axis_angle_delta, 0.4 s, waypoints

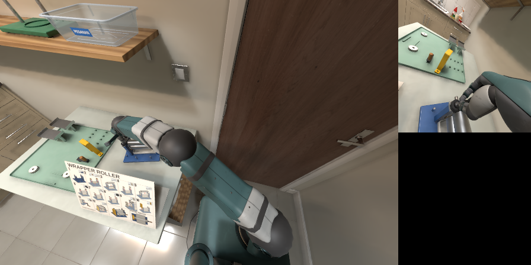R 326 705 168, -7 5 -100, 48 88 1, 0, tips 14 44 120, 17 57 124, 6 44 67. Base. Camera 13 189 803, 59 13 -80, 21 -98 0

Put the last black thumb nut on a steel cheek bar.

position: -0.1 -0.1 -0.2; rotation: -0.87 0.30 0.41 0.6; gripper: 2.1; thumb: 0.2 -2.2 0.4; index: -0.2 1.4 0.2; middle: 0.0 -0.1 0.5
base: 0.0 0.0 0.1
